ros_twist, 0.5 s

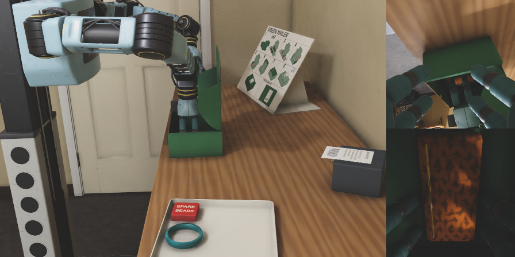R 399 -34 26, 0 0 -100, 1 -100 0, 64, tips 19 -40 131, 19 40 131, -19 40 131, -19 -40 131. L 398 204 140, 1 -58 -82, 97 -20 15, 40, tips 19 28 131, 19 -28 131, -19 -28 131, -19 28 131. Base. Camera 460 -1335 534, -4 94 -34, 100 2 -5

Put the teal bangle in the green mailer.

right_twist: {linear: {x: -0.102, y: -0.028, z: 0.156}, angular: {x: 0.00, y: -0.01, z: -0.30}}
right_gripper: {position: 0.064}
right_thumb: {thumb_x: 0.000, thumb_y: 0.000, thumb_z: 0.000}
right_index: {index_x: 0.000, index_y: 0.000, index_z: 0.000}
right_middle: {middle_x: 0.000, middle_y: 0.000, middle_z: 0.000}
right_ring: {ring_x: 0.000, ring_y: 0.000, ring_z: 0.000}
left_twist: {linear: {x: 0.000, y: 0.000, z: 0.000}, angular: {x: 0.00, y: 0.00, z: 0.00}}
left_gripper: {position: 0.040}
left_thumb: {thumb_x: 0.000, thumb_y: 0.000, thumb_z: 0.000}
left_index: {index_x: 0.000, index_y: 0.000, index_z: 0.000}
left_middle: {middle_x: 0.000, middle_y: 0.000, middle_z: 0.000}
left_ring: {ring_x: 0.000, ring_y: 0.000, ring_z: 0.000}
cmd_vel: {linear: {x: 0.000, y: 0.000}, angular: {z: 0.000}}
